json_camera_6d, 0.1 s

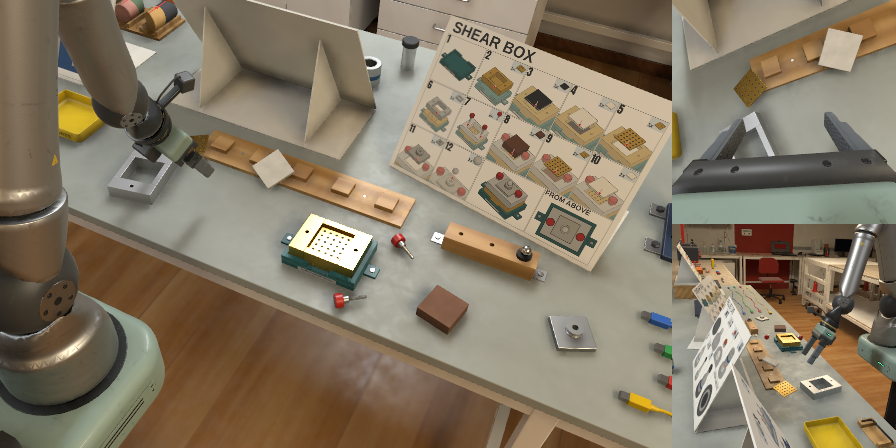R -269 -126 1084, 16 22 96, 78 57 -26, 103. Base. Camera 802, 5 -69 -73
{"arm": {"position": [-0.269, -0.126, 1.084], "rotation": [0.604, -0.793, 0.078, 0.780, 0.568, -0.261], "gripper": 0.103}, "base": [0.000, 0.000, 0.000]}

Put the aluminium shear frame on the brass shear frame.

{"arm": {"position": [-0.322, -0.127, 1.097], "rotation": [0.401, -0.902, 0.157, 0.910, 0.374, -0.179], "gripper": 0.103}, "base": [0.000, 0.000, 0.000]}
